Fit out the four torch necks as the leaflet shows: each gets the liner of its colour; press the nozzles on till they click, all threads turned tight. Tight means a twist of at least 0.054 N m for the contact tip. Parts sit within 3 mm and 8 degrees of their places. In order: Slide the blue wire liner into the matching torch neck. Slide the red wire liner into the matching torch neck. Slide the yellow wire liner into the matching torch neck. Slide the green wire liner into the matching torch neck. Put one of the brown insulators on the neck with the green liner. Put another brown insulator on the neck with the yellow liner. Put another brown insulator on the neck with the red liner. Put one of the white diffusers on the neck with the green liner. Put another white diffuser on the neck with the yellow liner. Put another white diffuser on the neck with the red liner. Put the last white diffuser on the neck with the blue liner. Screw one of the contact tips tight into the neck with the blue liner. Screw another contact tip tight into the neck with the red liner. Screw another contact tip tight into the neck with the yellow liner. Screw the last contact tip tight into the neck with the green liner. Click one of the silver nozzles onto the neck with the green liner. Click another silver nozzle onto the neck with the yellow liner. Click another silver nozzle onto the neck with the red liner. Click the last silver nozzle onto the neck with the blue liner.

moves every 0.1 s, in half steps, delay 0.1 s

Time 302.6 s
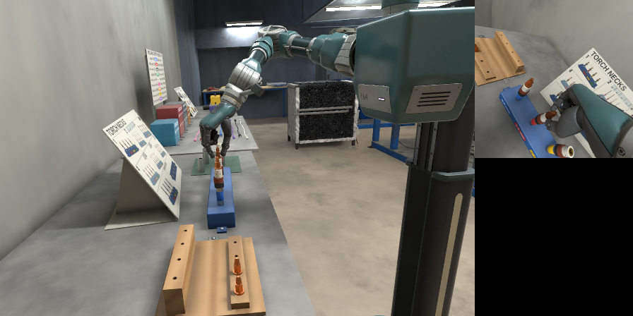C516 R484555450500600500413500450008t515531625i516563625m506544574r490540566l479539560e533475535

hold
R502498498500502500500t500505500i500497501
R502498498500504500500
R502500498500508500500t500505500i500495500e498512500
R503500496500510500500t500500499i501493500e499518506
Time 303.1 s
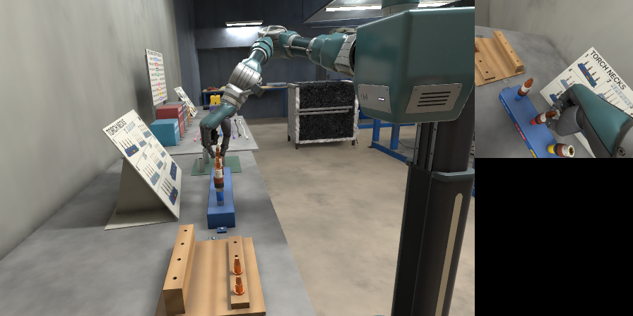C516 R484555451501600500412500452003t515534625i516561626m506544574r490540566l479539560e532476535

R502500498500516500500t500502499i500497499
R502500498500524500500t501508498i501493498m500500499r500500499l500500499
R504500497502542500500t501510498i501492497m500500497r500500497l500500497
R504500497502560500500t501510497
